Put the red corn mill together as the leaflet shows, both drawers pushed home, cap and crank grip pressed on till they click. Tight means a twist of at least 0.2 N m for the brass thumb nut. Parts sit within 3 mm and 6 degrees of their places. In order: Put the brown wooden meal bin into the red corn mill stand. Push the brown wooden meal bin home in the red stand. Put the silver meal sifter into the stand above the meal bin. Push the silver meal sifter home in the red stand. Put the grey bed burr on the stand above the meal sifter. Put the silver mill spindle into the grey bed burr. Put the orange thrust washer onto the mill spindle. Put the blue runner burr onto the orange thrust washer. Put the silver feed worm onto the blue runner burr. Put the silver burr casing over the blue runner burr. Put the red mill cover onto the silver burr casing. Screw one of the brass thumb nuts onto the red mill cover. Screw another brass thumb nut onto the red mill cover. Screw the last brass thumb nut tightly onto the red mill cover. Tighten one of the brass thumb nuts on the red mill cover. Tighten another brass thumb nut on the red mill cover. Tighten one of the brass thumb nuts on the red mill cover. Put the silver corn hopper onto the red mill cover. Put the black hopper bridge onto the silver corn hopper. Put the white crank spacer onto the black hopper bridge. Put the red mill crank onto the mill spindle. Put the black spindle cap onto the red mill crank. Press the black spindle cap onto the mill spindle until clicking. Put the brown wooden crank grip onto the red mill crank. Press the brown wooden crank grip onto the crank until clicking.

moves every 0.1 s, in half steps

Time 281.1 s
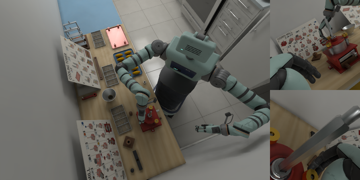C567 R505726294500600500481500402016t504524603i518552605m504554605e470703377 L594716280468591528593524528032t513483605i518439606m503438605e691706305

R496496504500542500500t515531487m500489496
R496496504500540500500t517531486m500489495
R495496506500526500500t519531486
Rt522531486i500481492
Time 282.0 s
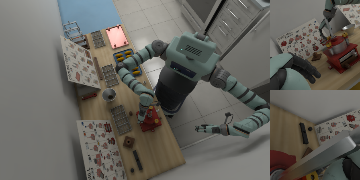C567 R505726293501600499460500409017t501525603i518553605m504555605e471699375 L594716280468591528593524528032t513483605i518439606m503438605e691706305

Rt500498500i499501500m501501500
R495496506502494502500t500498500i499502500m501501500
R499498506502456500500t500498500i499501499m500502500e493532511
R502498504500418500500t502493500i499504499m500506500
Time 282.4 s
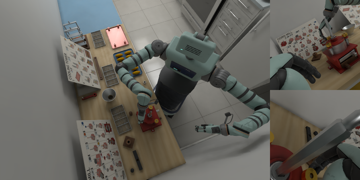C567 R505726294500600501481501402023t500522603i517558606m505557605e470702376 L593716280468591528593524528032t513483605i518439606m503438605e691706305

R500498504500400500500t507493501i500506499m499508500
R500496504500402500500t509495502i501507500m499505500
R502496502498440500500t508498501i501503500m499501500
R502498502498480500500t506500501
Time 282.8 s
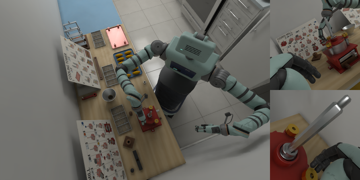C567 R505726294500600500536500407034t509516604i517563605m504563605e470709378 L594716280468591528593524528032t513483605i518439606m503438605e691706305

hold
hold
Rt501504500i500498500m500497500
Rt501506500i500496500m500495500
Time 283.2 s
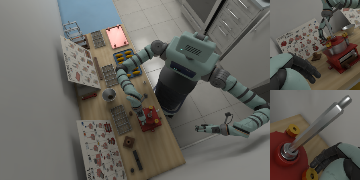C567 R505726294500600500536500407031t512518605i517562605m504561605e470709378 L594716280468591528593524528032t513483605i518439606m503438605e691706305

Rt501506500m500495500
R500496502t500505500i500496500m500495500
Rt500502500i500496500m500495500
Rt500500499m500495500
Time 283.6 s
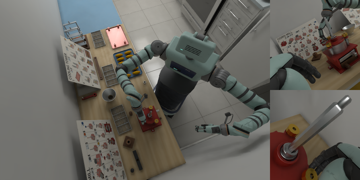C567 R505726294500600500536500407022t512521605i517557605m504555606e470709378 L594716280468591528593524528032t513483605i518439606m503438605e691706305

Ri500496501m500499500
Rt501508499i500498500m500498499
Rt502520494i500491497m500494497
Rt503531488i500484493m500490495
R500496504500502500500t502525491i500486495m500492497
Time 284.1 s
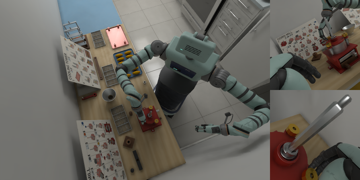C567 R505726294500600500536500407018t513524604i518555605m503553605e470709378 L593716280468591528593524528032t513483605i518439606m503438605e691706305

R500496502500518500500t502522492i499487495
R502496502500534500500t502523491i499486495
R502496502500540500500e500494498
R500496502500542500500t505522492i499488496
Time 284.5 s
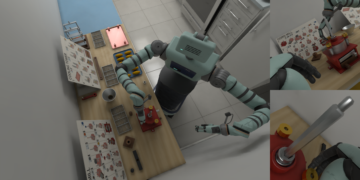C567 R505726294500600500512500401017t509524604i519554605m503554605e469707379 L594716280468591528593524528032t513483605i518439606m503438605e691706305

R498496502498542500500t507523492i498487496
R498496502498542500500t509526490i498486495m501491496
R498496502500542500500t510529488i498484494m501490496
R498496502500542500500t512530487i499483493m501489495
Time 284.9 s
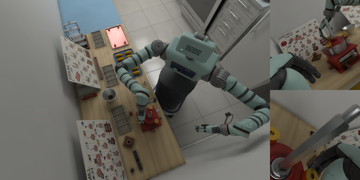C567 R505726294500600500481500402017t505525603i518553605m504554605e470703377 L594716280468591528593524528032t513483605i518439606m503438605e691706305

R498496502500542500500t514530487m500488495
R498496504500540500500t516530487
R498496504500526500500
Rt518530486
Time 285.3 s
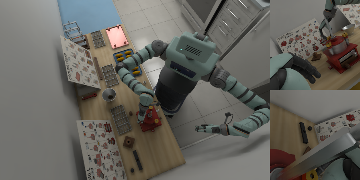C567 R505726294500600500459500409014t503526603i521552604m503553605e471699375 L594716280468591528593524528032t513483605i518439606m503438605e691706305

Rt520530486i496484493
hold
Rt514523492i497486495m501492497 Lt500502500i499498500m500498500
Rt506508499i499495499m500497499
Rt500499500i501499500m500501500
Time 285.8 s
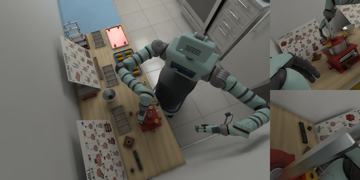C567 R505726294500600500459500409016t503525603i520554605m503553605e471699375 L594716280468591528593524528035t513485605i517437606m503437605e691706305

Ri501500500m500502500
R502494504t500499500i501501500m500503500 L498498504
R502480504t501498500i500502500m500503500 L479498508498496496500
R500468504t503493500i500505500m500506500 L456496511497490492500
